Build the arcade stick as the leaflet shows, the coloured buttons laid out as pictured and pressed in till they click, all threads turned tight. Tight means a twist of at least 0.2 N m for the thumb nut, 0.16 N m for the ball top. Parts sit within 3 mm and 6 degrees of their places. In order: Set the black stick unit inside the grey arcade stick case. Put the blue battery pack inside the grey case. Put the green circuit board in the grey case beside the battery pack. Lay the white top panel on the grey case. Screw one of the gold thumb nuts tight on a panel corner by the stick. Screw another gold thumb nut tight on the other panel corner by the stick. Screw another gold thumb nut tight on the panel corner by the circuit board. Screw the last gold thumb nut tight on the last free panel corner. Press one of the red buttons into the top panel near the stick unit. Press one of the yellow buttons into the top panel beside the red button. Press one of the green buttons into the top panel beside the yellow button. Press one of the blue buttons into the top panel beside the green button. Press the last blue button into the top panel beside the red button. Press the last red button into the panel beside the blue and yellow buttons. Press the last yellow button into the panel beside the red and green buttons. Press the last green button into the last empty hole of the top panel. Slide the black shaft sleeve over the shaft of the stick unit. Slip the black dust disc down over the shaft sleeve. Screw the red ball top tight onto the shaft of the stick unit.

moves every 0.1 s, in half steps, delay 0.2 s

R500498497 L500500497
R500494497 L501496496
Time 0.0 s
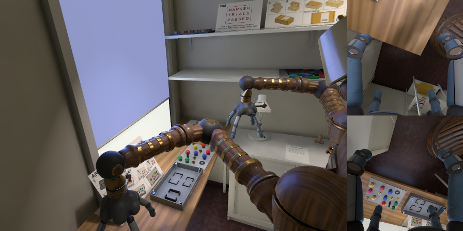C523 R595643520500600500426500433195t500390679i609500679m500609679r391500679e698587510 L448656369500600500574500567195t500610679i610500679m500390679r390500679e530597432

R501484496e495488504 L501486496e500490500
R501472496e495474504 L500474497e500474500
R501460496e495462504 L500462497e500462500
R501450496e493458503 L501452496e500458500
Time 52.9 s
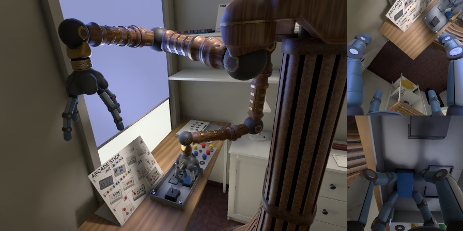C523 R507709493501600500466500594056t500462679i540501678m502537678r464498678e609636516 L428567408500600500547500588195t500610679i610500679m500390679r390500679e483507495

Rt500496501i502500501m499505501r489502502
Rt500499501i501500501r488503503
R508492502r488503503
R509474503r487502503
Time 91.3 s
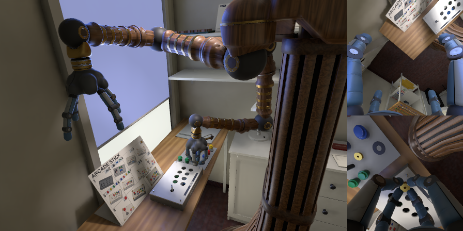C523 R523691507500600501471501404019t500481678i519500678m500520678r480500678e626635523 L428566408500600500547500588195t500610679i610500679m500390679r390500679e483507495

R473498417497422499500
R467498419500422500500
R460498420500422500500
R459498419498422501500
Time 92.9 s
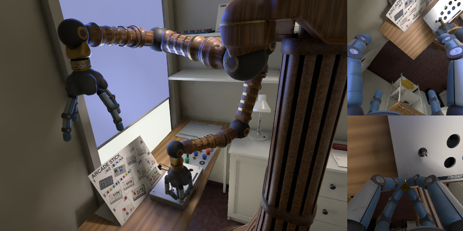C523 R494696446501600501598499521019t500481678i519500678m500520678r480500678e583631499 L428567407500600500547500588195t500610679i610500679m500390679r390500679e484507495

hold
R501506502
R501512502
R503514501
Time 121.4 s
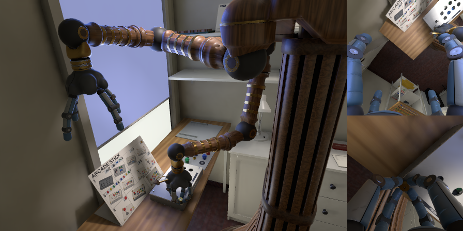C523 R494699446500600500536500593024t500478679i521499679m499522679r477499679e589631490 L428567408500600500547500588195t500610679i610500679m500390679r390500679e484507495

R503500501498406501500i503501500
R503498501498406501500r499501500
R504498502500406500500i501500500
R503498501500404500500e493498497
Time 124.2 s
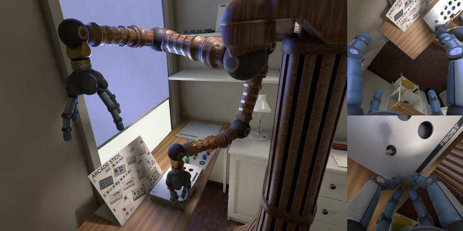C523 R494699446500600500581500442022t500480680i521500680m500522680r480500680e584631499 L428567407500600500547500588195t500610679i610500679m500390679r390500679e484507495

R502500503500536500500t500514492i480500488m500478487r521500487
R501498502501562502500t500514491i479501487m499477486r523500486
R501498502501584502500t500514492r522500487e505500489
R501498502501594502500m496478487
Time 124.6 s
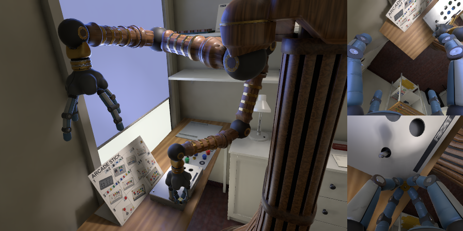C523 R494699446501600500569499428020t500481678i520499678m503521679r481500679e584631499 L428567407500600500547500588195t500610679i610500679m500390679r390500679e484507495

R503498501500596500500m495478487
R501498502500596500500
R501498502500596500500
R503498501500596500500
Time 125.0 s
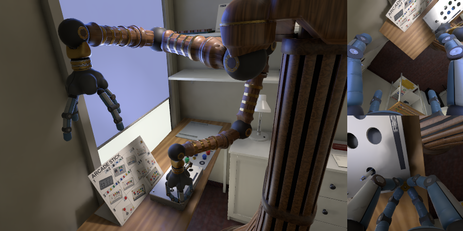C523 R494700446500600500505500400018t500481678i520500678m502519679r481500679e585632497 L428567407500600500547500588195t500610679i610500679m500390679r390500679e484507495

R501498502500596500500
R501498502500596500500m494479487r522498487
R501498502500596500500i480505489m491479488r521495488
R503496501500596500500e502496484
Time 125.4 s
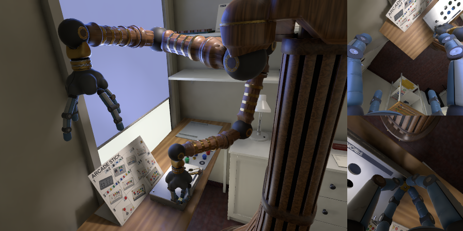C523 R494700446500600500437500422017t500482678i519497678m503519678r482503678e586632497 L428567407500600500547500588195t500610679i610500679m500390679r390500679e484507495

R503496501500596500500i480509489r519492489
R503496501500596500500
R503496501500596500500r520492488
R501498502500586500500
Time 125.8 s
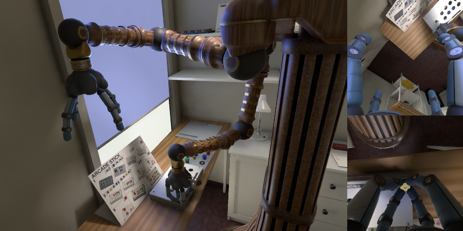C523 R494700446500600500401500484017t500481678i519497678m501518678r483503678e587631495 L428567407500600500547500588195t500610679i610500679m500390679r390500679e484507495

R501498502500568500500
R503496501500544500500i480508488m494481489r520491487
hold
hold
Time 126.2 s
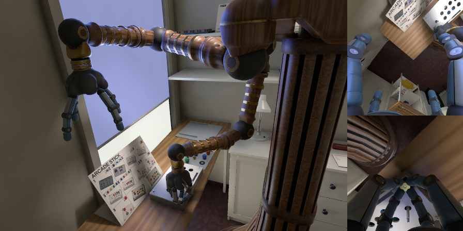C523 R494700446501600500409501540017t500481678i519498678m501518678r483502678e587631494 L428567408500600500547500588195t500610679i610500679m500390679r390500679e484507495

R502498499501506502500
R502498499501528502500t501514492i480509488r520491488
R503496501498550501500
R501498502498560501500
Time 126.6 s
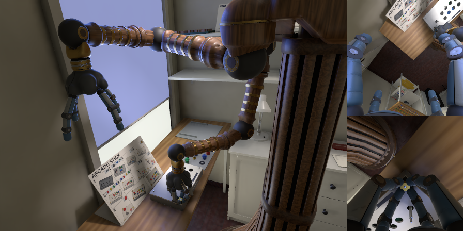C523 R494700446500600501412500547017t500481678i519498678m501518678r482502678e587631494 L428567408500600500547500588195t500610679i610500679m500390679r390500679e484507495

R500498500500564500500i480510488m492481489r520490487
R500496500500564500500
R500498500500558500500r520488487
R501498502500538500500
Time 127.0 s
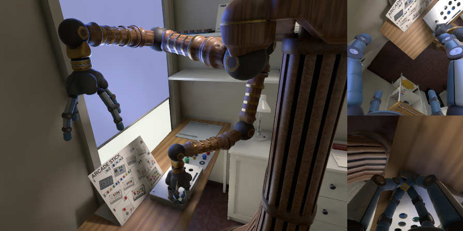C523 R494700446500600500440500580018t500481678i519498678m502518678r482502678e588631493 L428567407500600500547500588195t500610679i610500679m500390679r390500679e484507495

Rt501515491i482512488m489482489r522486486
Rt501516491i486502492m489484491
Rt501516491i488499493m488484491r523486486
R506498498501506502500
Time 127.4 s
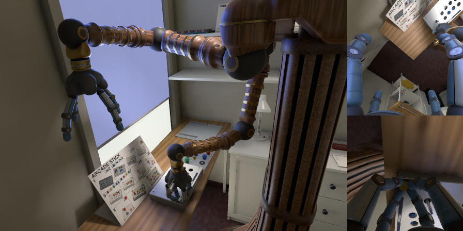C523 R494699446501600500459500591017t500479679i515506675m502517678r480503679e587631493 L427567407500600500547500588195t500610679i610500679m500390679r390500679e484507495

R506498498500526500500t501517491i489498494
R504498499500544500500i488498494m499486492e502498489
R503500498500534500500i486498493m502487493
hold
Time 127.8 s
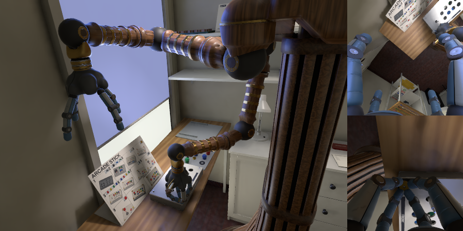C523 R494699447501600500471500596017t500479679i517504677m493516677r481503679e588631493 L428567408500600500547500588195t500610679i610500679m500390679r390500679e484507495

Rt500516490i484497491m501484491r521499487
hold
R502500499498506501500i483495490r521501487
R502500499498528501500
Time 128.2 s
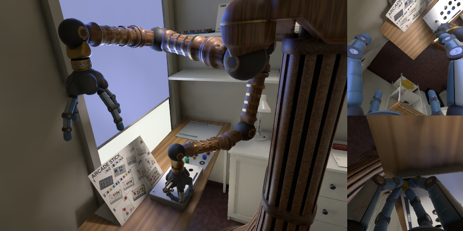C523 R494699446501600500481500598017t500481678i518503677m496517678r482494678e588631491 L428567407500600500547500588195t500610679i610500679m500390679r390500679e483507495

R502500499500544500500i483494491m502483491r521501488
R500500500500534500500
hold
hold
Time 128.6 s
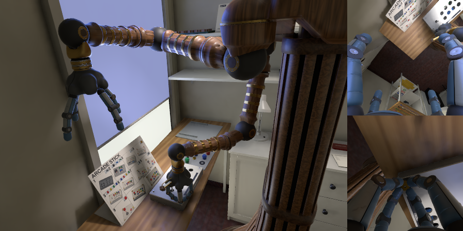C523 R495699446500600500501500600017t500481678i519500678m499518679r482497678e588631491 L428567408500600500547500588195t500610679i610500679m500390679r390500679e484507495

Ri482497490m498482489r522499487
R500502500500504500500
R500502500500520500500
R500502500498534501500
R500502500498526501500
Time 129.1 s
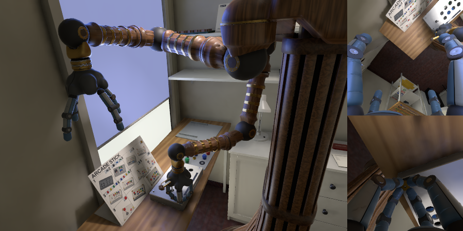C523 R495699446501600500505500600017t500481678i519500678m499518679r482498678e588631491 L428567407500600500547500588195t500610679i610500679m500390679r390500679e483507495

hold
R499502503500504500500i482501490m496480489
hold
hold
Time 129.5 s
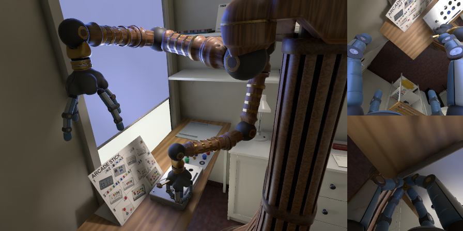C523 R495699446500600500520500598018t500481678i519497678m501519679r482500678e589631491 L428567407500600500547500588195t500610679i610500679m500390679r390500679e483507495

Rt500511494i486502493m496485492r516497491
Rt500504498i495501498m499495498r506499497
Rt500499500i501500500m500501500r499500500
Rt500499500i501500500m500501500r499500500
Rt500499500i502500500m500502500r499499500
Rt500498499i503500499m500502499r499499499
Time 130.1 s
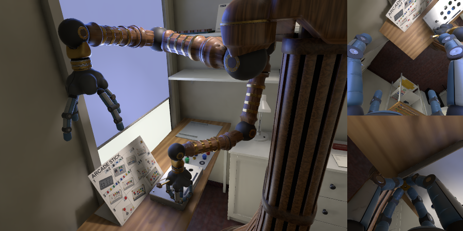C523 R495699446500600500521500598021t500480678i520497678m501520679r480500679e589631491 L428567407500600500547500588195t500610679i610500679m500390679r390500679e483507495

Rt500494499i506501500m500507499r494499499
Rt500493500i506502501m499506500r494500499
Rt500496501r494500500
Ri502502500r497500500
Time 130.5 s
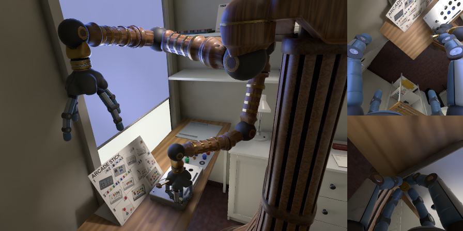C523 R494699446501600500522500598027t500477678i523497678m501523678r477500679e589631491 L427567407500600500547500588195t500610679i610500679m500390679r390500679e484507495

R503496501i501501500r499500501
R503478501i501501500
R502462503500498500500t500502500i498501500m500498500r502500500
R509458523500486500500m500497499r503500499
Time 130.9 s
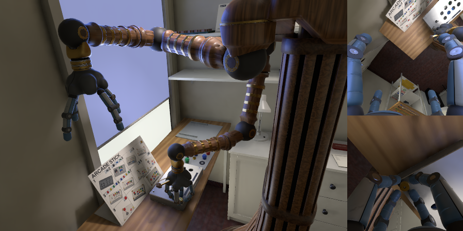C523 R494699446500600500522500598035t500473678i527499678m500527679r472500678e589631491 L428567408500600500547500588195t500610679i610500679m500390679r390500679e484507495

R515464548500474500500t500506497i491500496m500490495r510500495
R523478576500460500500t500501499i499500499m500498499r502500499
R526492596500446500500t500505498i493500497m500493497r507500497
R529500606500442500500t500508497i488500495m500488495r511500495
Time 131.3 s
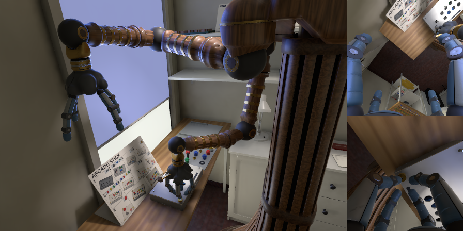C523 R496691451500600500512500599029t500475678i524500678m500524677r475500677e590632494 L428567407500600500547500588195t500610679i610500679m500390679r390500679e484507495

R529502606502442499500t500511494i483500491m500483491r516500491
R528502605502442499500t500496502i505500503m500505503r495500503
R529500603502442499500t500490505i513500507m500514507r488500507
R529500603502442499500
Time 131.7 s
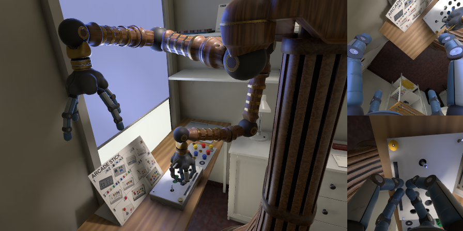C523 R501690473500600500470500595008t500484674i512500672m500512672r487500672e599635509 L428567408500600500547500588195t500610679i610500679m500390679r390500679e484507495

R529500603500442500500m500507503
R528500605500442500500e533500552
R528500605502444499500e530498552
R528500602502442499500e530496547
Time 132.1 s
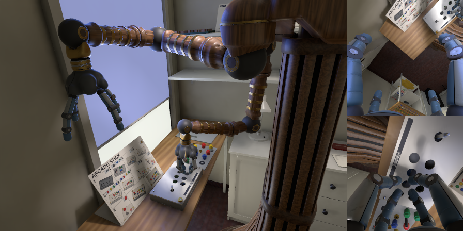C523 R507690495500600500431500573030t500475679i524500679m500525679r476500678e608636521 L428567407500600500547500588195t500610679i610500679m500390679r390500679e483507495

R529500603502442499500e530494545
R528500602500442500500e530492545
R528500602500442500500e529490546
R529500603502444499500e528488549
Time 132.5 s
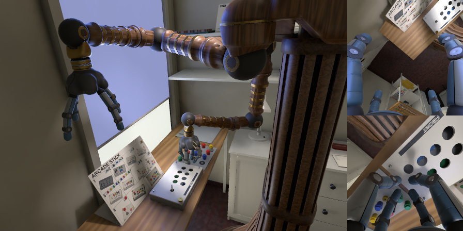C523 R513690518500600500407500536031t500474679i525500679m500525679r475500679e616635533 L428567408500600500547500588195t500610679i610500679m500390679r390500679e483507495

R527504600502444499500e525486551
R524522585500452500500
R519542567501462502500
R511548538501478502500
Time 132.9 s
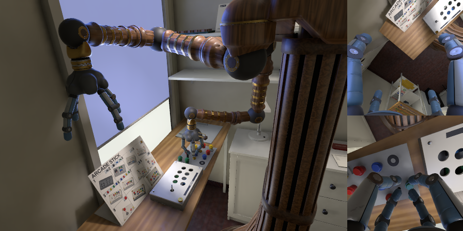C523 R519691541500600500400500493031t500474679i525500679m500525679r475500679e623632545 L428566408500600500547500588195t500610679i610500679m500390679r390500679e483507495

R505542511
R502524499
hold
hold
